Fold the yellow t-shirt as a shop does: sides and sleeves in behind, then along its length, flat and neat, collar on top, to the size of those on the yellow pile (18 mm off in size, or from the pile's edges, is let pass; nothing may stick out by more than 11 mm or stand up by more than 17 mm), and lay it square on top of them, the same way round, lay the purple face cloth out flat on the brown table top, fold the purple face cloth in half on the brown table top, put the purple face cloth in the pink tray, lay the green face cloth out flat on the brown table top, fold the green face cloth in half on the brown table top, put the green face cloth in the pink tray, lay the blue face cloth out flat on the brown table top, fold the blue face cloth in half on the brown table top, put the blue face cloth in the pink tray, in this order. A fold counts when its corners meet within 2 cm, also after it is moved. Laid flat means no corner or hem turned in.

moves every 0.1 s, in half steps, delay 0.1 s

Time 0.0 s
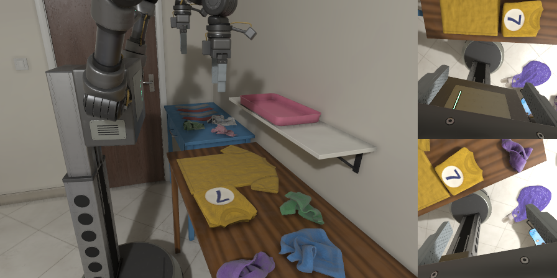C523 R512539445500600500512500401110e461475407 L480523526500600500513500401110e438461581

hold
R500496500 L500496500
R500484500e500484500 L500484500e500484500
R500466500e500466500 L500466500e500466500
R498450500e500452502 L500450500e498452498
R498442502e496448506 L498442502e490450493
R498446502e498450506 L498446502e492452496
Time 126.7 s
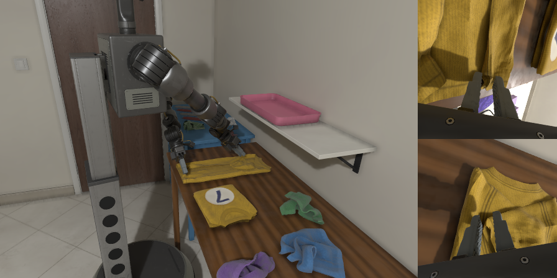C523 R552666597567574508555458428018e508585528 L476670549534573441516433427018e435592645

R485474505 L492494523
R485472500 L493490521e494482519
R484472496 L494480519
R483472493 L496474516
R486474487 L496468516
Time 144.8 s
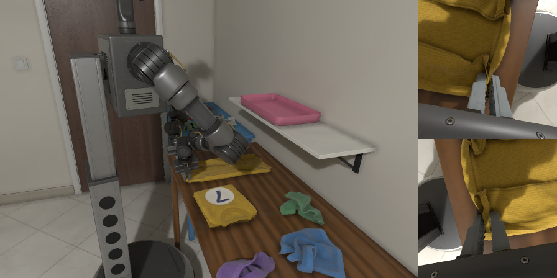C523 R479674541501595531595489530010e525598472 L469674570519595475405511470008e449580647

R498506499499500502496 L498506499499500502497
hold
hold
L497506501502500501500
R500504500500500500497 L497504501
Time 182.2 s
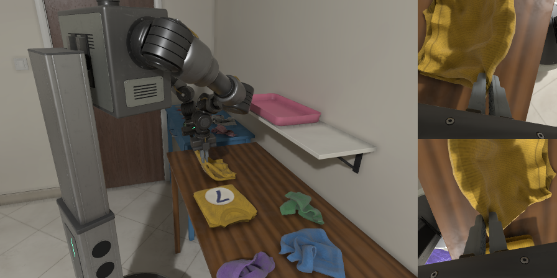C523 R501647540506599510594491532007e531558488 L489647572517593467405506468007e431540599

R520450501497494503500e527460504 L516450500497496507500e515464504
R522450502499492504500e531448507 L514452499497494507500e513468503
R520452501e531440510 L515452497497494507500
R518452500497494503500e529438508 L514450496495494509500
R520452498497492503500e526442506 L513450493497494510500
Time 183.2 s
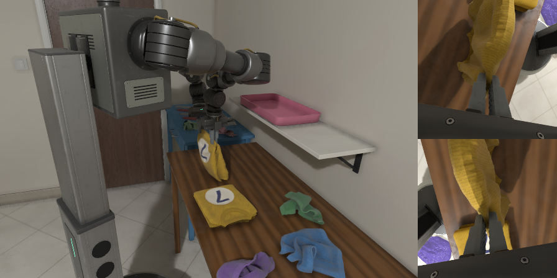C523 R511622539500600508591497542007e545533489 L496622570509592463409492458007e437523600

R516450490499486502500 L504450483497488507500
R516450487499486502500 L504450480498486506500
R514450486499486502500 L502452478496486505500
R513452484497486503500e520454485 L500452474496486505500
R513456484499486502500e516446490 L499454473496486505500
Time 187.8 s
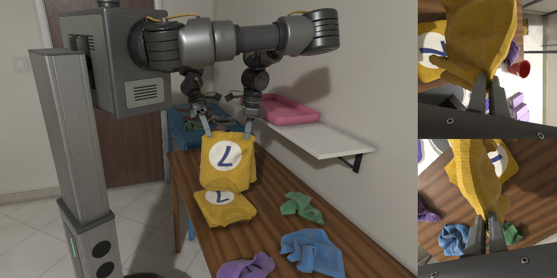C523 R541595485493600500508500600007e575503437 L507596486535579449493448415006e460534580

R517506454500478500500 L517506431493478499500
R518504455500478500500 L521502430493478499500
R518508453500478500500 L520506431493478499500
R518506453500478500500 L521506430493478499500
R517506454500478500500 L521508432493478499500e521542432
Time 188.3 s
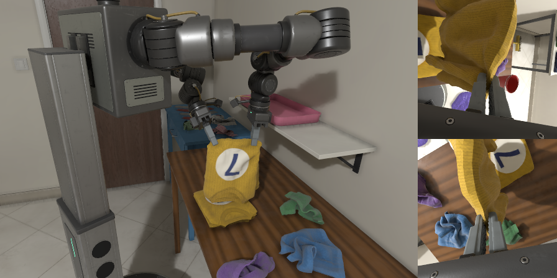C523 R546597474493600499489500599007e576504425 L512597469544575452508443418006e469541565

R517506457500480500500 L519508433493480499500e510562428
R514508460500480500500 L516506439493480499500e497576428
R515506463500482500500 L515506443493482499500e490574427
R512506466498484499500 L516506449494484498500e487564433
R510506472498486499500 L513506456496486499500e485552442
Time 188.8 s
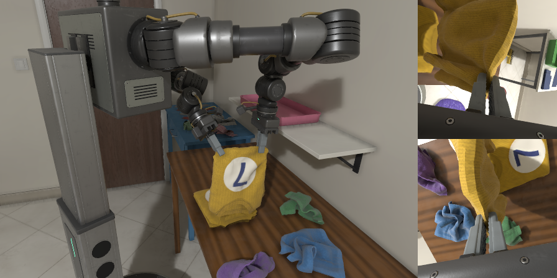C523 R550599463493600498472500596006e576505413 L517599453553573456522438425006e470556547

R506504477500488500500 L510504462496488499500
R505502484500490500500 L507504472497490500500
R504502488 L505504481e510496482
R502502494500496500500 L502500491498496499500e509490495
hold
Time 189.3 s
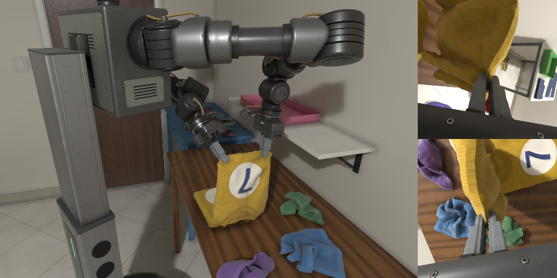C523 R552600457493600497463500593006e575506408 L520600444557571459528436429006e469563536

hold
hold
hold
hold
hold
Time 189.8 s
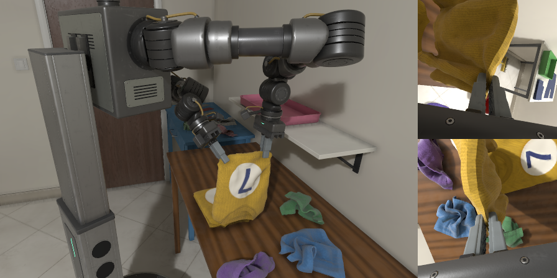C523 R552600457493600497463500593006e575506407 L520600444558571459528436429006e470562537

hold
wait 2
R500502500 L500502500e494510498
R500504497 L500506497e488518496
R501508496 L501508496497500500500e484524497
R501510496501500498500 L501510496496500499500e482526500
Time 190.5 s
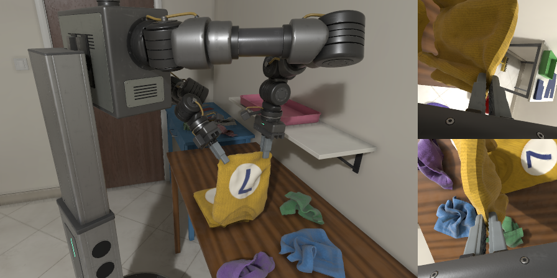C523 R552600457493600497463500593006e575506407 L520600444557571459528436429006e469563536

R502514494 L501514496496500499500e477530502
R501516493501498496500 L499518494494500498500e476530501
R502520491501498496500 L499520492493500499500e475530503
R501522493501500496500 L499524492491500498500e475528505
R502526494501500496500 L502526494493500497500e477522510
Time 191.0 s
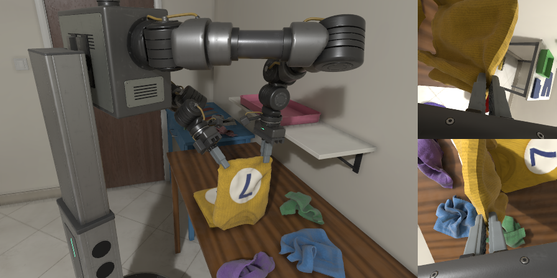C523 R552604455495600498463500593006e575509406 L520604442558569456527433431006e464570536

R501528496501500496500 L501530496493500497500e480518512
R501530498501498496500 L500530500494500498500e484514510
R500532500502500494500 L497532500496500499500e488512508
R500534500 L497534500e489510504
R497536500503500497500 L497536500e490510502
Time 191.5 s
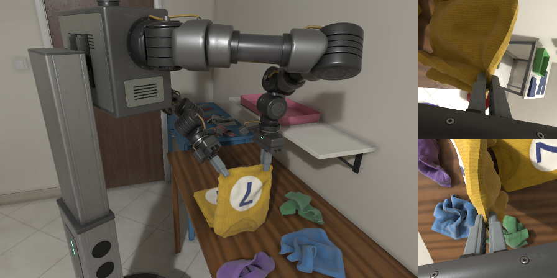C523 R553612454499600499463501593006e575513406 L520612441559565452526429435006e459574538

R499534502504498495500 L499536502e489510501
R499534504502498494500 L499534504e490510502
R496526512499500494500 L494524513e488508511
R490518522497500495500 L490518522e487506523
R488508531 L488508531e486502530
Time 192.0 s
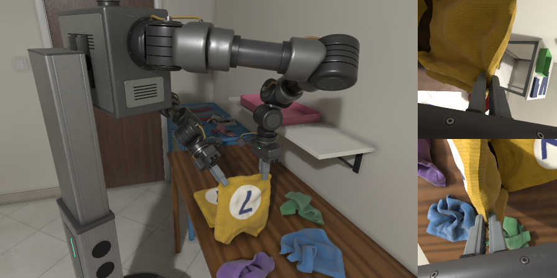C523 R553620455503600500463501593006e575519409 L520620442559565452526429435006e457577539

R487504536497498497500 L487504536e486500533
R485502534497500497500 L485502534e485500534
R485502531497500497500 L486504530e485500531
R486502533497498497500 L486502530e485500531
R486502533497498497500 L486502533e484500533
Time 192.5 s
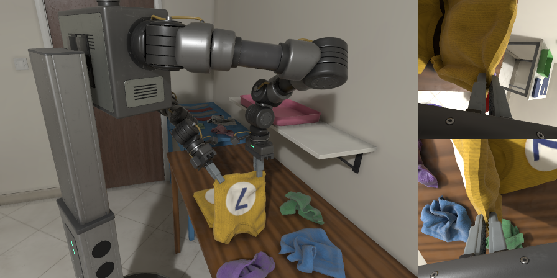C523 R549622463506600498463504593006e576520422 L517622450559565452526428435006e454577547

R486504533497500497500 L486504533e482500532
R486506533497500497500 L488506534e482500529
R486508533497500497500 L488508531e483500527
R486510530494498498500 L489512530e484500526
R489512530494500498500 L487514528
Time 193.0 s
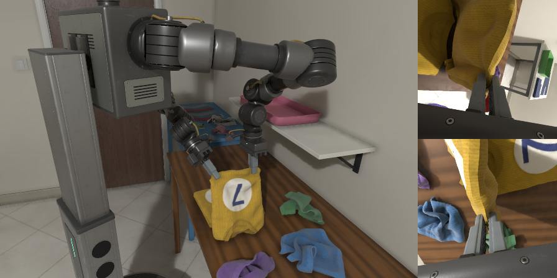C523 R546623471508600495463508593006e574522436 L514623458559565452526428435006e449577554

R489514527494500498500 L489514527502500501500
R493510518 L490510518
L497504507
hold
hold
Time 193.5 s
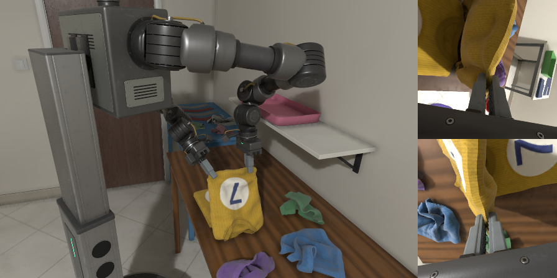C523 R544626477509599491463512592006e572524445 L511626464559566452526429434006e446577559

hold
hold
hold
hold
hold
